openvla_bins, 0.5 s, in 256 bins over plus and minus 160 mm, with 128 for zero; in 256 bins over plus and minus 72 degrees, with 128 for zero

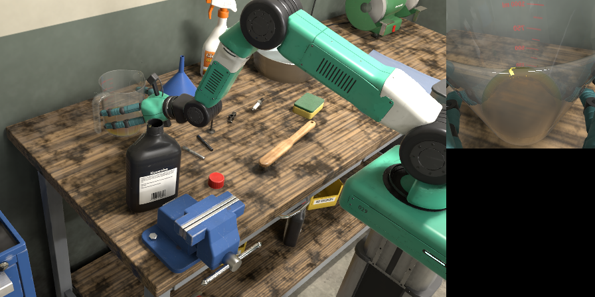R -261 -111 1303, -85 -6 52, 48 -49 73, 126, tips 18 -75 146, 18 74 146, -18 73 146, -18 -75 147. Camera 804, 12 -79 -61

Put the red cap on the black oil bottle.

165 134 107 128 128 128 255 128 128 128 128 128 128 128 128 128 128 128 128
